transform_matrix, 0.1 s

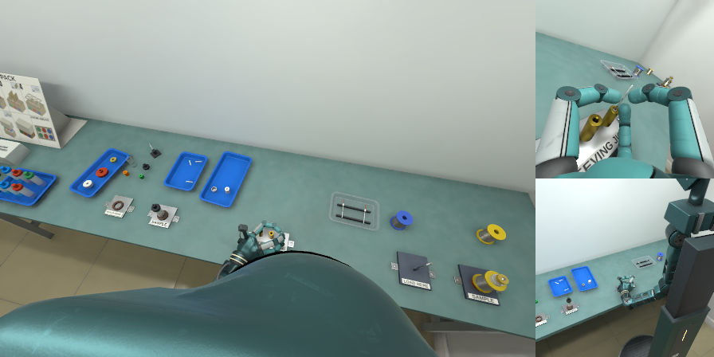R 365 65 73, 71 -71 3, -71 -71 1, 13, tips 0 -15 136, 13 7 136, -13 7 136. Base. Camera 96 24 817, 52 19 -84, 34 -94 0
matrix: -0.015 -0.707 0.707 0.365 0.022 -0.707 -0.707 0.065 1.000 0.005 0.027 0.073; gripper: 0.013; thumb: 0.000 -0.015 0.136; index: 0.013 0.007 0.136; middle: -0.013 0.007 0.136
base: 0.000 0.000 0.000

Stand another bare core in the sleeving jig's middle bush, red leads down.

matrix: -0.016 -0.710 0.704 0.352 0.013 -0.704 -0.710 0.079 1.000 -0.003 0.021 0.077; index: 0.013 0.007 0.137; middle: -0.012 0.008 0.136
